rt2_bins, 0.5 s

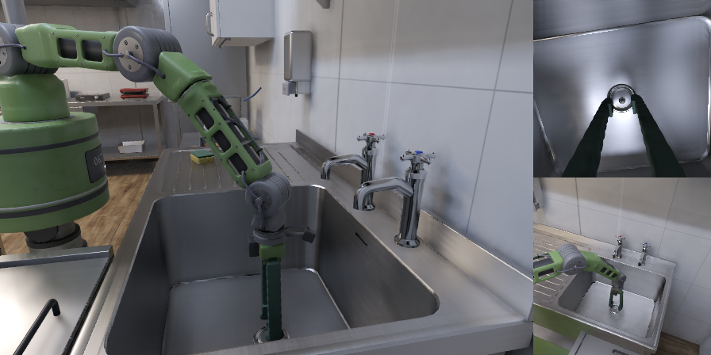R 638 -398 672, 1 0 -100, 0 -100 0, 46. Camera 516 -1018 1237, 17 93 -31, 98 -19 -1

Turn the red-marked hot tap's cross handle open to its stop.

0 133 133 216 125 120 128 170
